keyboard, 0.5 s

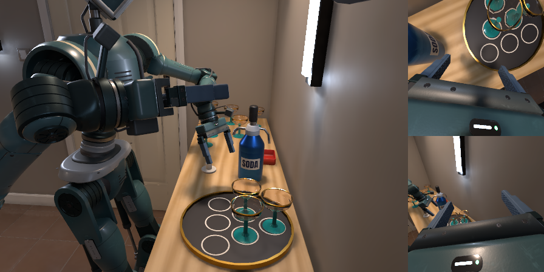R -13 107 436, 81 7 58, 57 -28 -77, 110. L 54 432 903, 30 91 -28, -69 1 -72, 110. Base. Camera 588, 0 37 93, 100 1 0

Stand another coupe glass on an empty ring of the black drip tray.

L> a18 f9 w118 q15
